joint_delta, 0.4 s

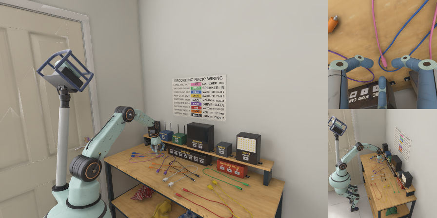R joints -11 37 76 -5 50 -23, 602 113 47, 15 -1 -99, 79 60 11, 43, tips 0 -29 133, 26 15 133, -26 15 133. Torso joints 233. Base. Camera -336 -857 628, 72 67 -15, 68 -73 -5

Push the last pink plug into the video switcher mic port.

R500502497501503499494t500504499i496498498m504497498 B500500500
